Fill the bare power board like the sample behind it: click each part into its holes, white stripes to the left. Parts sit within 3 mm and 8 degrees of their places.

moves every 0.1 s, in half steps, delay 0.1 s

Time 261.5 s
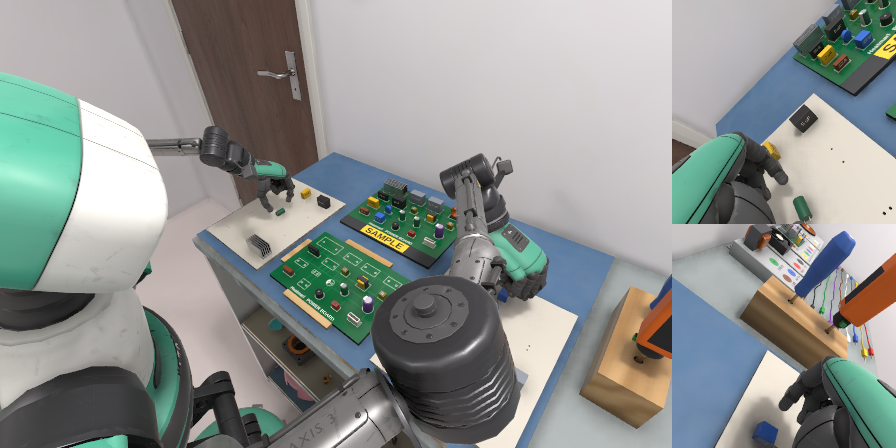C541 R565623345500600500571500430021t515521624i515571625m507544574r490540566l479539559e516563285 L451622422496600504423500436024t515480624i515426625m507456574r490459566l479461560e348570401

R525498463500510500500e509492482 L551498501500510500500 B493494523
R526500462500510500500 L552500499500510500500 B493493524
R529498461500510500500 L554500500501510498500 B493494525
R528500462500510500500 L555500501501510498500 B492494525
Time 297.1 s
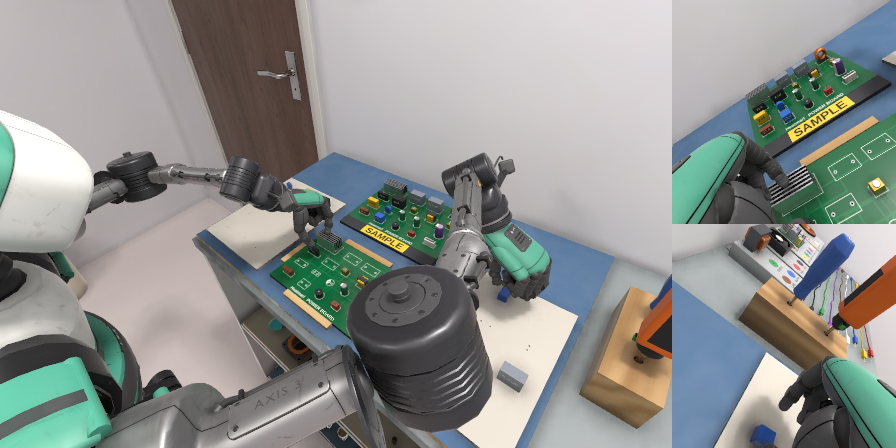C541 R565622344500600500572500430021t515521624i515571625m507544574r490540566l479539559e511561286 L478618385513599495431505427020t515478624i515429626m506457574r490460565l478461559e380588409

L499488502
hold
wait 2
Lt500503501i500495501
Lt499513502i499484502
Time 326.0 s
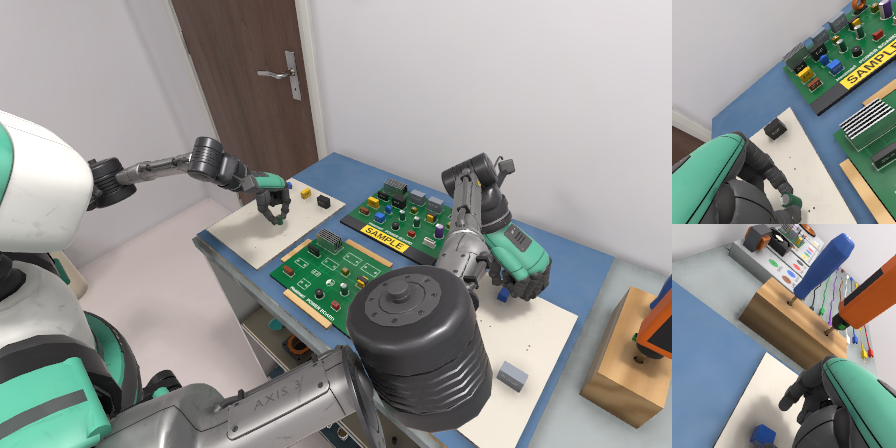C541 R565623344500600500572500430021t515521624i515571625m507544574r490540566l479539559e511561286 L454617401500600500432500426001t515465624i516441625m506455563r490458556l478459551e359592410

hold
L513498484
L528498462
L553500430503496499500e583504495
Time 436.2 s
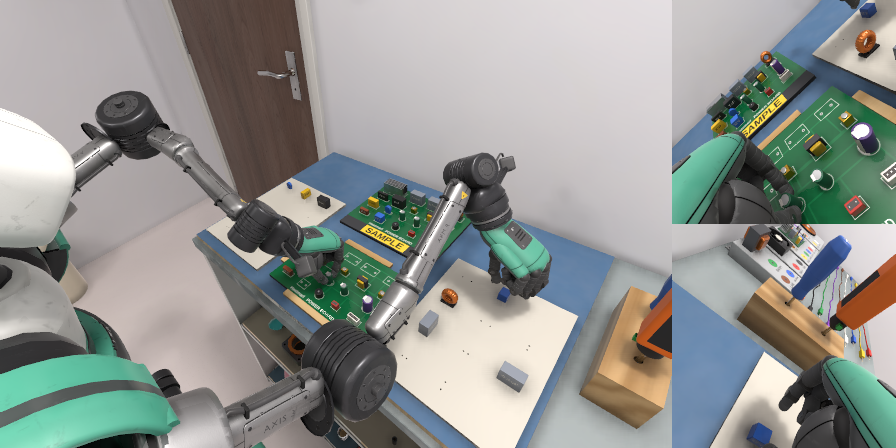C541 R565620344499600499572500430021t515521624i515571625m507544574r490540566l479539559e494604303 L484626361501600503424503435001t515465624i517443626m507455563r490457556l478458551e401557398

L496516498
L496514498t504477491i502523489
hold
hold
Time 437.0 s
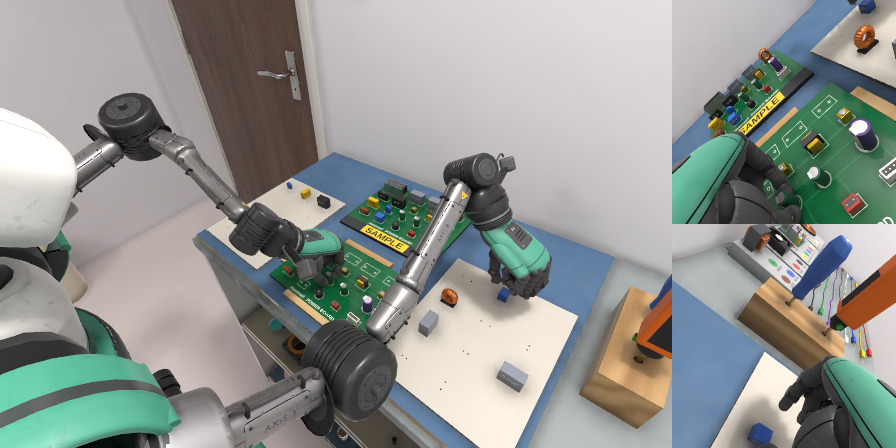C541 R565621344499600499572500430021t515521624i515571625m507544574r490540566l479539559e494604304 L484627361501600503424502435003t515466624i517441626m507455563r490457556l478458551e401557398

Lt500502500i500499500
Li500498500
hold
Li500499500
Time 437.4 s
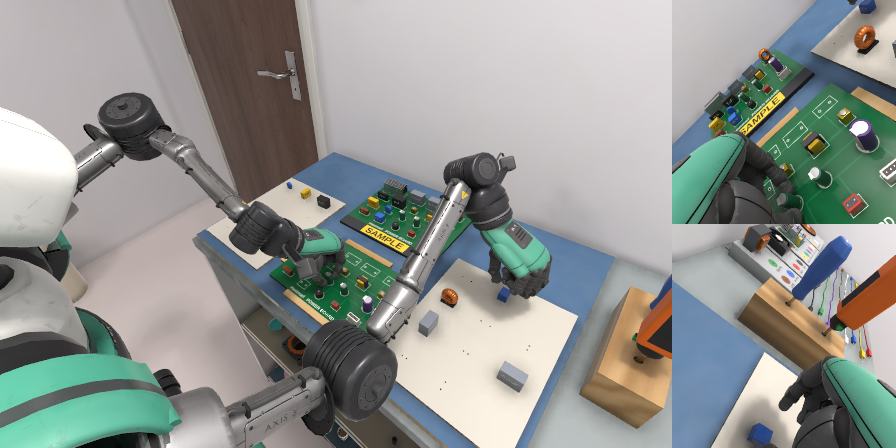C541 R565620344499600499572500430021t515521624i515571625m507544574r490540566l479539559e494604304 L484627361501600503424503435006t515468624i517439626m507455563r490457556l478458551e401557398

Lt500502500i499497500m500501505r500502503l501502502
L500498500m500501506r500503503l501502503e498492499
L500496500498500499500t500502500i498497500m500500506r500502506l501503503
L500490500m500500506r500501505l500501505
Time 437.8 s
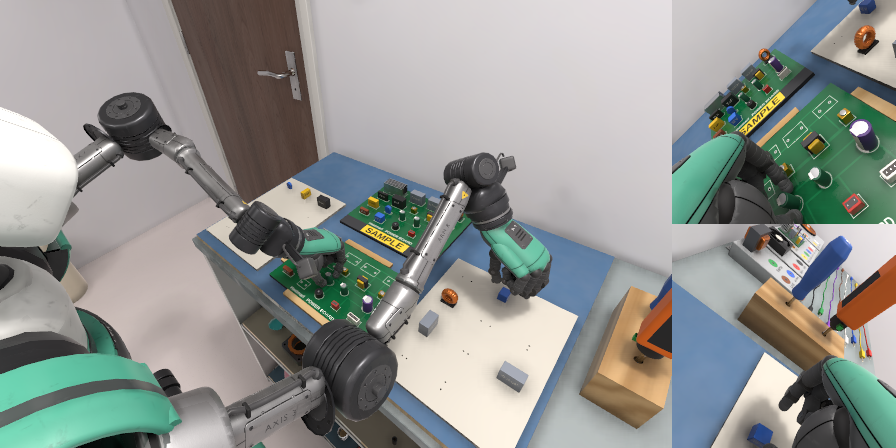C541 R566620344499600499572500430021t515521624i515571625m507544574r490540566l479539559e494604303 L484626361501600503424502436008t515470624i517436626m507456568r490459559l479460553e401556397

L498486499m500501505
L500476500r500500502
L498472499m499500502r500500502l501500502
L496474496500496500500r500500502
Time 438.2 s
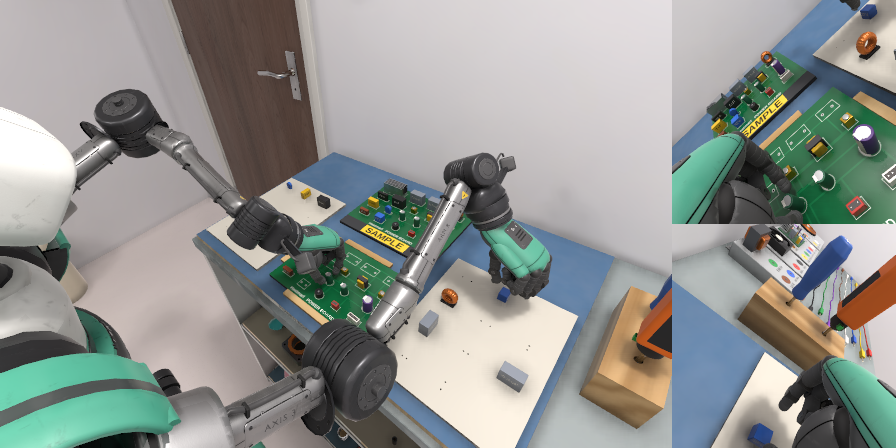C541 R565621344499600499572500430021t515521624i515571625m507544574r490540566l479539559e494604303 L484623361501600502424502435009t515470624i515435626m507457573r490460563l478461558e400554398

L491480491498490499500r500500502l501500502
L487490487496484500500m500500501
L484500483496482500500t500501500r500500501
L488502487497488501500
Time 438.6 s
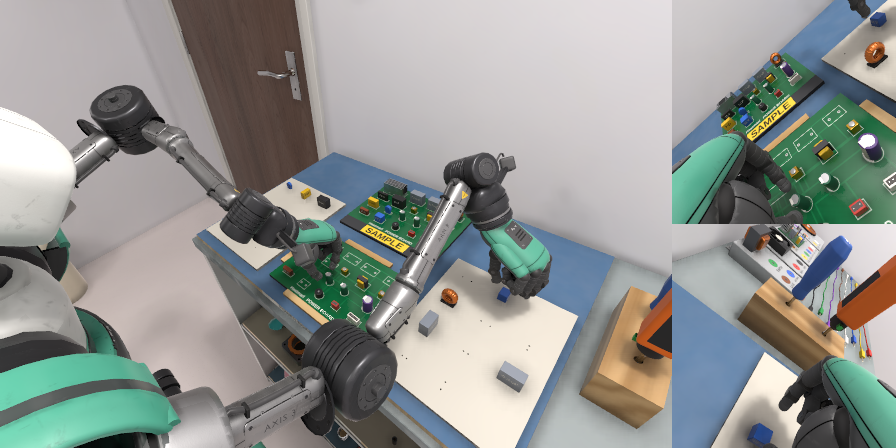C541 R565621344499600499572500430021t515521624i515571625m507544574r490540566l479539559e494604303 L482620359501600500429501429009t515470624i515435626m506457574r490460566l479461560e401553397

hold
hold
hold
L499504497
L499508497
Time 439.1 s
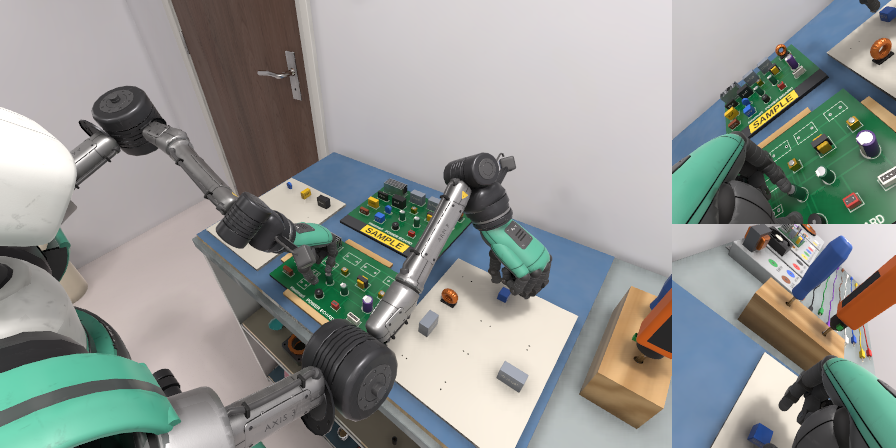C541 R565621344499600499572500430021t515521624i515571625m507544574r490540566l479539559e494604303 L481620358501600500432500427010t514471624i515435626m506457574r490460566l479461560e401554397

L498512499
L497512501e501496498
L496514500
L496516500i499499500
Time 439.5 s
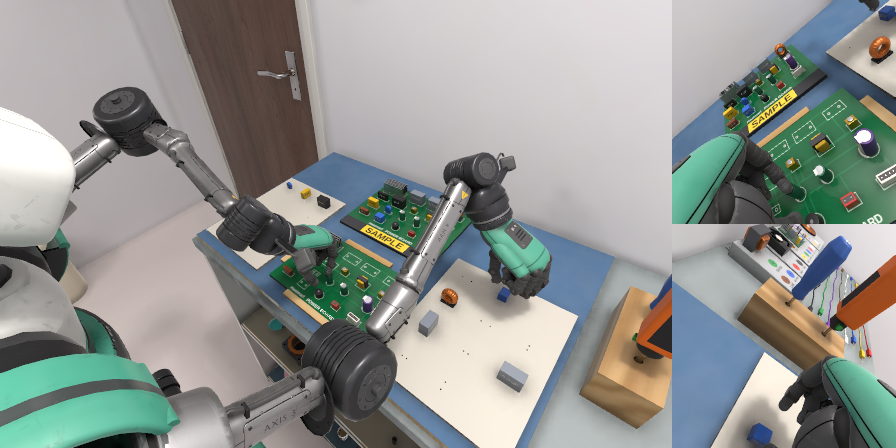C541 R565620344500600499572500430021t515521624i515571625m507544574r490540566l479539559e494604303 L481621358502600500432501427010t514471624i516436625m506457574r490460566l479461560e401553396

hold
hold
Li498493502
Li498491502
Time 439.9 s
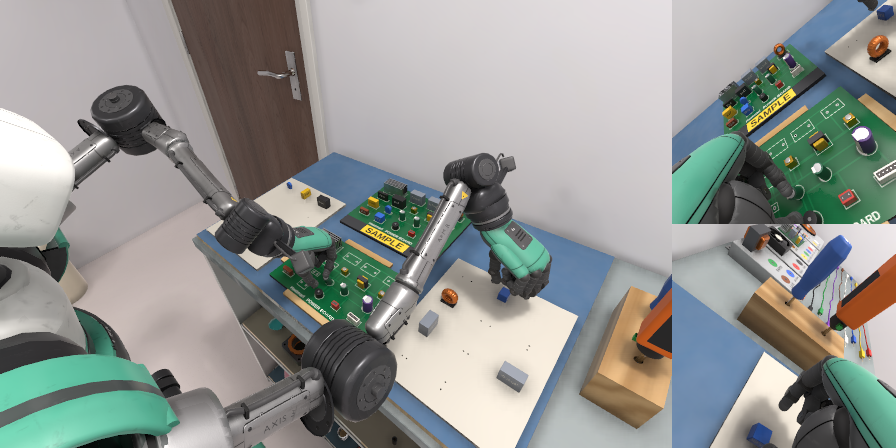C541 R565621344499600499572500430021t515521624i515571625m507544574r490540566l479539559e494604303 L481622358502600500431501427007t514471624i516441623m506457574r490460566l479461560e401553396

Li498490503
Li498488503
L500508504i498487503
Li497487503
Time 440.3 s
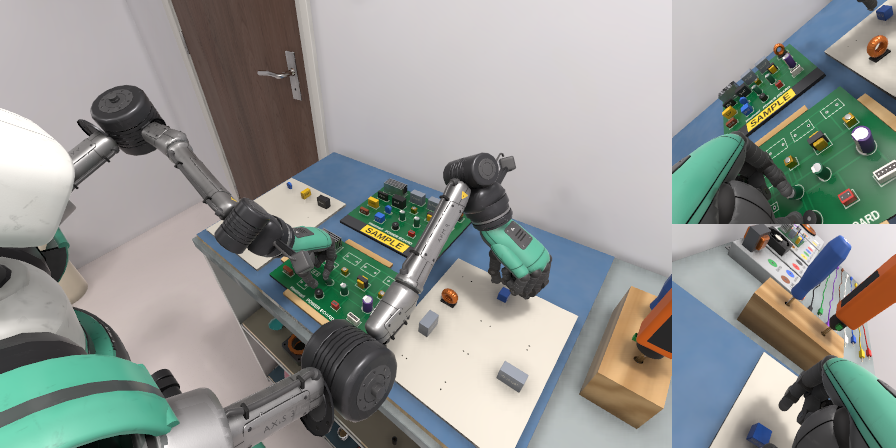C541 R565620344500600499572500430021t515521624i515571625m507544574r490540566l479539559e494604303 L481621358502600500431501427008t514471624i516440624m506457574r490460566l479461560e401553396

L502508505i497486503
hold
hold
Li500502499
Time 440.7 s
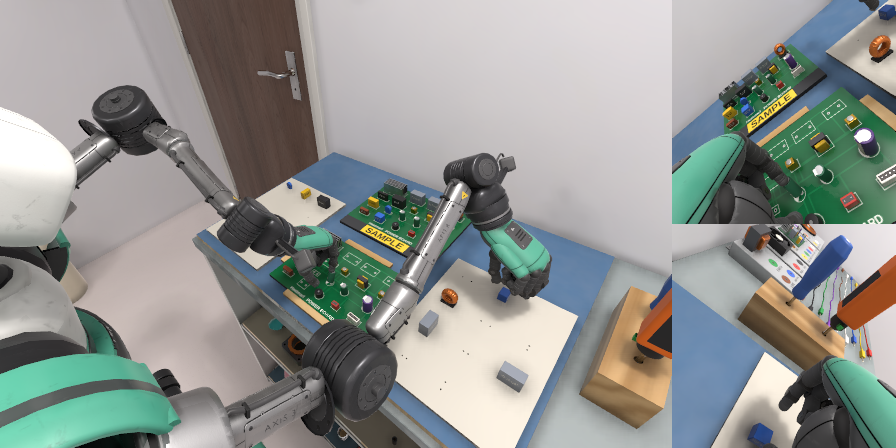C541 R565621344499600499572500430021t515521624i515571625m507544574r490540566l479539559e494604304 L481622358502600500432501427016t514471624i513424627m506456574r490460566l479461560e401553396

Li500505499
Li501508499
Li501510499
Li501512498
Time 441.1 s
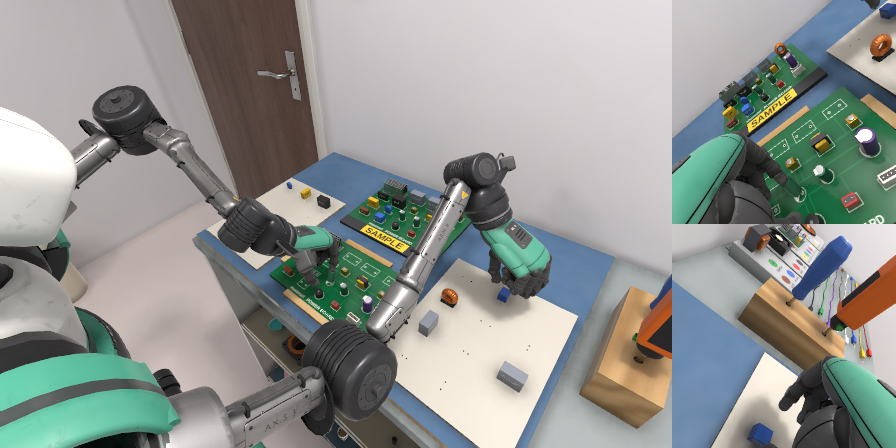C541 R565620344499600499572500430021t515521624i515571625m507544574r490540566l479539559e494604304 L481622359502600500432501427016t514471624i513425627m506456574r490460566l479461560e401553396

Li502514498
L496504496i502515498
Li502515497
Li502515497
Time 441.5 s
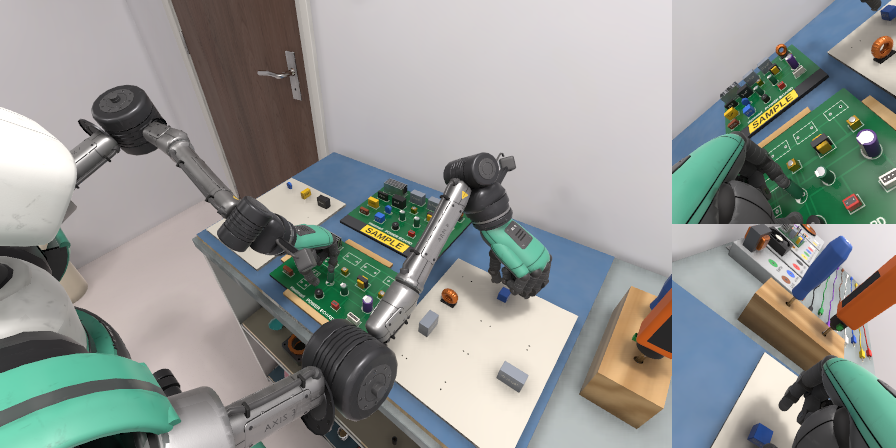C541 R565620344499600499572500430021t515521624i515571625m507544574r490540566l479539559e494604303 L481621359502600501432502427012t514471624i514431626m506457574r490460566l479461560e401553396

Li502513497
hold
Li500499501
Li499495502
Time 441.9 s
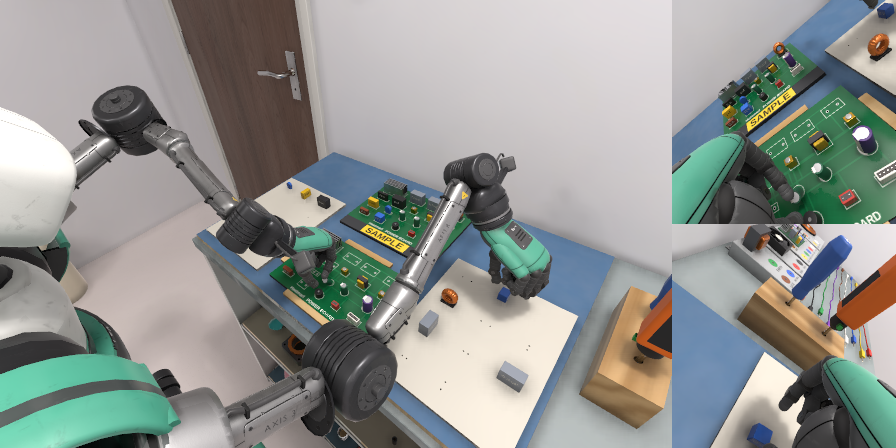C541 R565621344499600499572500430021t515521624i515571625m507544574r490540566l479539559e494604303 L481622358501600500432501427005t514471624i517446622m506457574r490460566l479461560e402553396

Li498492502
Lt501496500i499496503
L502504505t500495500
L504504509t500495500
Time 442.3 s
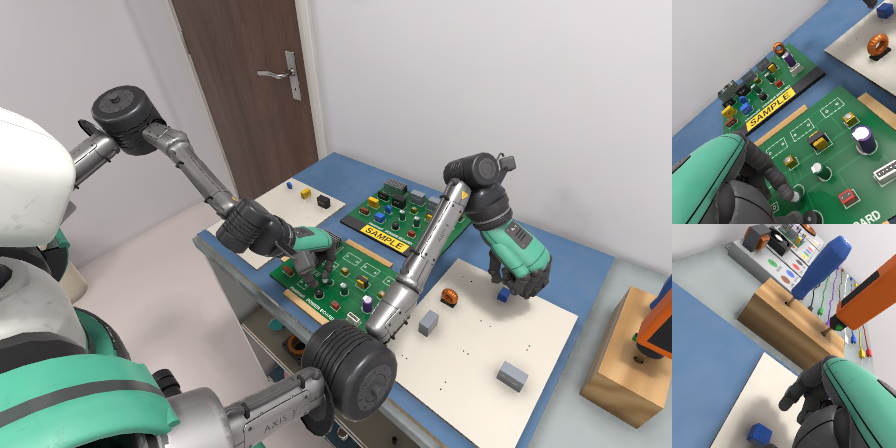C541 R565620344500600499572500430021t515521624i515571625m507544574r490540566l479539559e494604303 L481622358501600500431501427001t515469624i517447623m506456574r490460566l479461560e401553396

L506504510t500495500i499498502
L506504510t500496500i499498502
L504504509t500496500
L504504509t500495500i499497502
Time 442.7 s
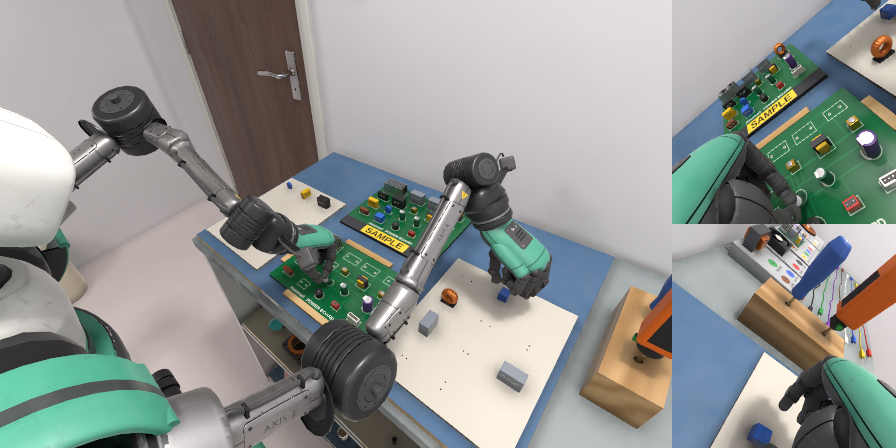C541 R565620344499600499572500430021t515521624i515571625m507544574r490540566l479539559e494604303 L482621359501600500431500427000t515465624i517452623m506456574r490460566l479461560e401554397

Li499497502
L504506506t500494500
Lt500495499i499496502
L502508505t501492498i500499501m500500498r500500499l500500499
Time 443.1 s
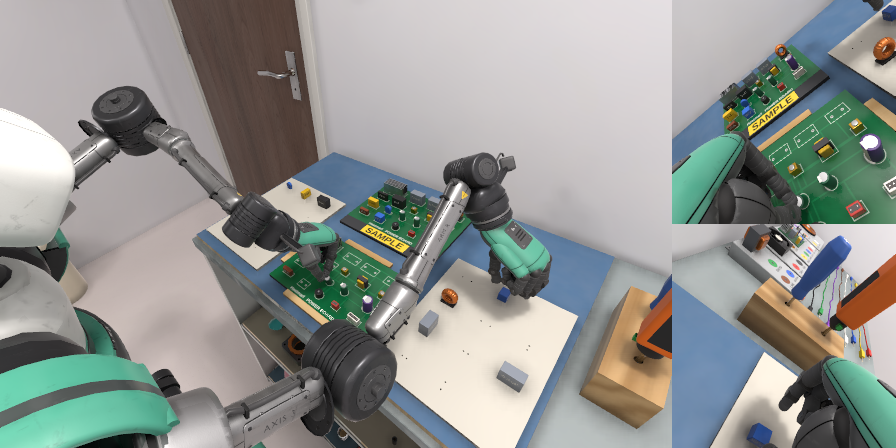C541 R565620344500600499572500430021t515521624i515571625m507544574r490540566l479539559e494604303 L483621360501600500432501427000t514464626i517453624m506456574r490460566l479461560e401554397

Lt501491497m500500497r500500497l500500498
Li500501500m500500497l500500497
Lt501492498m500500497r500500497
Lt501493499i500499500r500499498l500499498
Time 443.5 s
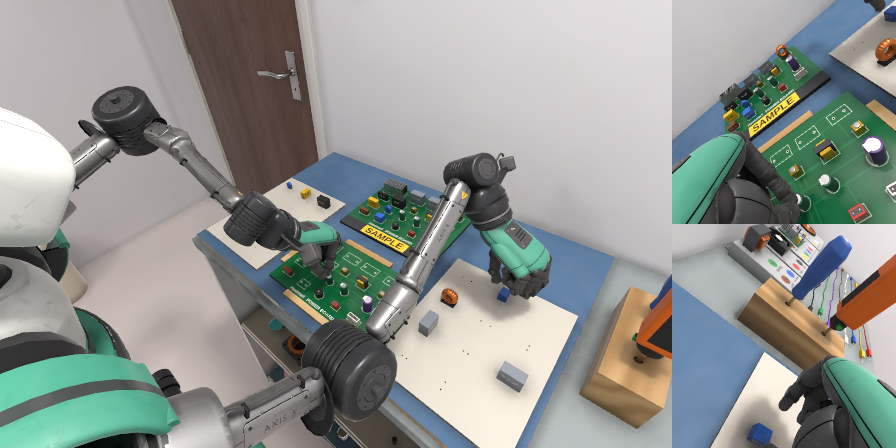C541 R565620344499600499572500430021t515521624i515571625m507544574r490540566l479539559e494604303 L483621360501600500432501427000t514462625i517452625m506456571r490460563l479461557e401554397

Lt501494499m500500499r500499500l500499500
Lt501495499i500496501m500500502r500500501
Lm500500503r500500503l501500502
Lm500500503l501501502
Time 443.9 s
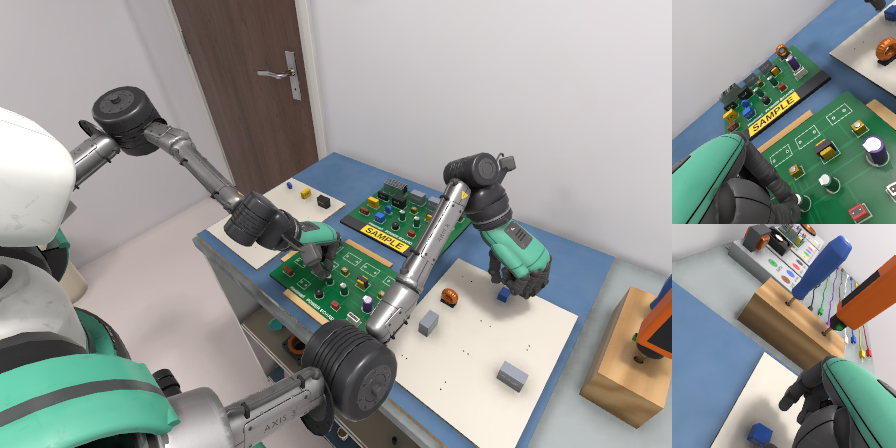C541 R565620344499600499572500430021t515521624i515571625m507544574r490540566l479539559e494604303 L483621361501600500432501427000t514463626i518452624m506457572r490460563l478460557e401554397

Lm500500502r500500502
Lt500495498l500500501
Lm500500501r500500501l500500501
Lt500496499i499495501
Lt501495499i500496501
